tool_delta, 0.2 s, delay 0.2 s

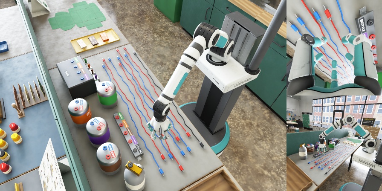R 89 1141 653, 1 100 1, -57 0 82, 74, tips 0 -45 147, 43 -14 146, 26 36 146, -26 36 147, -43 -14 146. Base. Camera 1285, 0 78 63, 100 0 0

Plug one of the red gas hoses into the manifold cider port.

R523461545501502544501i500500500m500500500r500500500l500500500
